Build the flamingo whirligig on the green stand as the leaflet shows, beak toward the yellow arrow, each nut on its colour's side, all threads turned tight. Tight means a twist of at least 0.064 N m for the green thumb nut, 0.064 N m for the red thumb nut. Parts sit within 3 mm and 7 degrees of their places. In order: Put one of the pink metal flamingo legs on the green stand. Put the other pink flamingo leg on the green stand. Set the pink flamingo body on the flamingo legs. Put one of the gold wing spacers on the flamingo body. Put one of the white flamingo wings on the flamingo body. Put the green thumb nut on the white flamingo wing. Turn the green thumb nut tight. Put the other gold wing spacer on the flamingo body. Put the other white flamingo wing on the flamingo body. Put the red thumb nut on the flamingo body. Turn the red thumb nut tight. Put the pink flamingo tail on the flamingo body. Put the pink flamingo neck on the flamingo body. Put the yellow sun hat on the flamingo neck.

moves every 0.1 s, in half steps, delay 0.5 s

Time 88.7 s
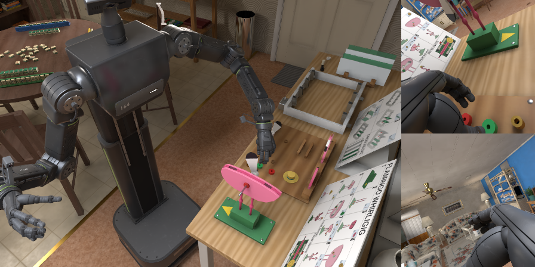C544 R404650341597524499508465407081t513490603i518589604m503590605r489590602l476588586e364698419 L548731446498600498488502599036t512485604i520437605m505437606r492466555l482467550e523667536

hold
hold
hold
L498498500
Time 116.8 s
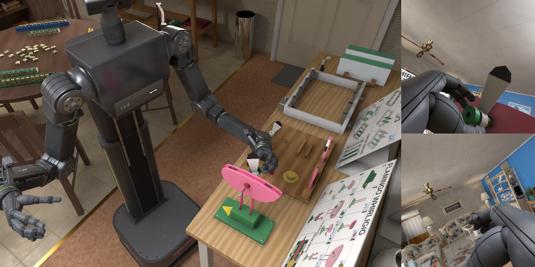C544 R403650341597524499508465407081t513490603i518589604m503590605r489590602l476588586e364698419 L536691400443501418430552549035t512485605i520437606m505437605r492466555l482467550e494700499

L511506515551496570500
L513504515553496570500
L513504515557498574500
L513502511563498582500e541376451
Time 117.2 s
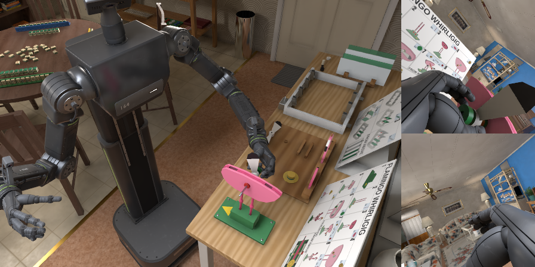C544 R404650341597524499507465407081t513490603i518589604m503590605r489590602l476588586e364698419 L534690398442499419420480557035t512485605i520437606m505437605r492466555l482467550e527674519

L511500509568500593500e528406448
L508500505557500574500e515446461
L504500504537500547500e508472474
hold
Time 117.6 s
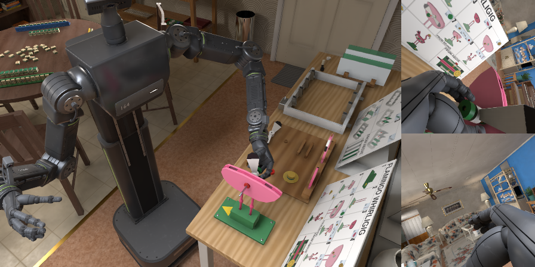C544 R404650341597524499507465407081t513490603i518589604m503590605r489590602l476588586e364698419 L534691399443498418437437545035t512485605i520437606m505437605r492466555l482467550e542647513

hold
hold
hold
L500498500t500495500i499506500m500505500
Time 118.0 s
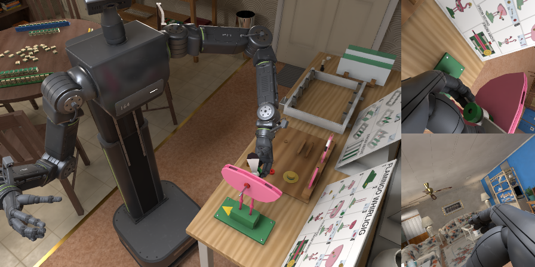C544 R404650341597524499508465407081t513490603i518589604m503590605r489590602l476588586e364697419 L536691400444499417474405519035t512485605i520437606m505437605r492466555l482467550e546636507

L502498500t500494500
Li500507500m500505500
Lt500495500i500507500m500505500
Lt500495500i500507500m500505500
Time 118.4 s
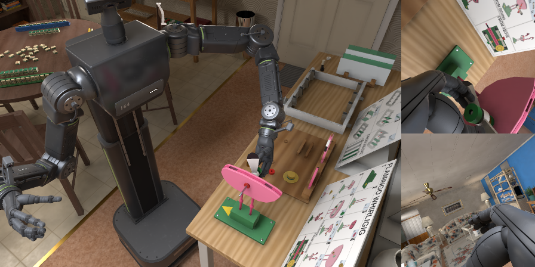C544 R404650341597524499508465407081t513490603i518589604m503590605r489590602l476588586e364697419 L536691400444500417478404515035t512485605i520437606m505437605r492466555l482467550e546635507

L498500502496500494500t500495500i500507500m500506500
L498498502476500466500t500497499i500503499m500502499
L498498502456500435500t501491497i499505498m500503498r500500499l500500499
L498496502442500416500t501484495i499507497m500505497r500500497l500500498
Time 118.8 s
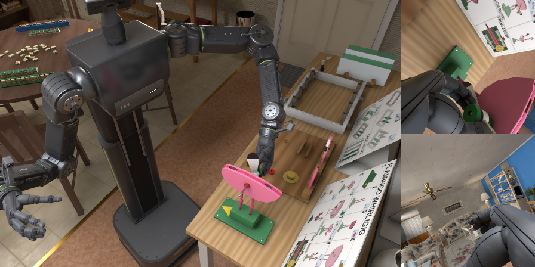C544 R404650341597524499508465407081t513490603i518589604m503590605r489590602l476588586e364697419 L537691400444500417478404515022t513479605i520444606m505443606r492466555l482467550e546635507

L496496502440500412500t501483495m500506497l501500498
L496496502443500418500i498509497m500507497l501500498
L496496502449498426500i498509497r500500498l501500498
L496496502454498435500m500507498r500500498
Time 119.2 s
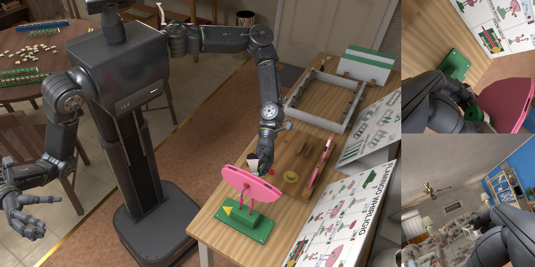C544 R404650341597524499508465407081t513490603i518589604m503590605r489590602l476588586e364697419 L536691400444500417465409524019t513478605i520447606m505446605r492466555l482467550e545637509

L500498504458496441500r500500498l500500498e383676534
L504500506460496441500
L505500508452496433500t502484496r500500498l500500498
L505502510443496420500
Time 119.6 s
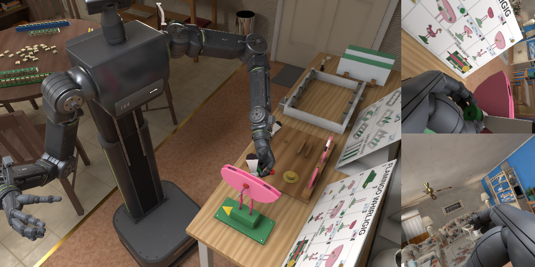C544 R404650341597524499508465407081t513490603i518589604m503590605r489590602l476588586e364697419 L535691399442500418432445548018t512477604i520447606m505446605r492466552l483467547e540653516

L505506512432496407500
L503508512425494397500t503484495i499507498r499499499l500499499e343596363
L497506510421496392500
L496502506419496392500e474512378
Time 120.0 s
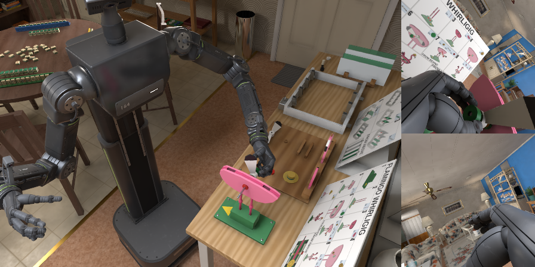C544 R404650341597524499508465407081t513490603i518589604m503590605r489590602l476588586e364697419 L535690399442501419420483557018t512477604i520448605m505446605r492467550l482467545e520681518

L496500504438498416500
L498498504459498449500r500499499l500499499
hold
L498496504t502487496r500499499
